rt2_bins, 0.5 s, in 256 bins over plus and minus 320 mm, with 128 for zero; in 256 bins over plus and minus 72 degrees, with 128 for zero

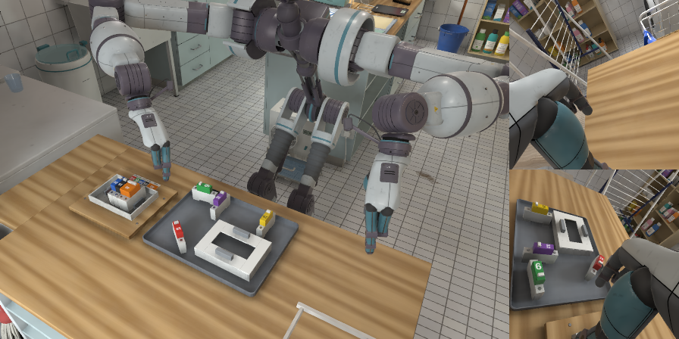R 683 -98 146, 1 0 -100, 54 84 0, 51, tips 22 9 153, 21 107 154, 8 54 92. L 654 502 218, -1 0 -100, -93 -37 1, 61, tips 21 -3 153, 21 -113 155, 9 -54 93. Camera 1287 603 848, -66 -42 -63, -54 84 1

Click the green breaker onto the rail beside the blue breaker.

0 107 159 122 127 128 190 144 128 128 128 128 128 128 128 128 128 128 128 128 128 128 128 126 128 128 128 128 128 128 128 128 128
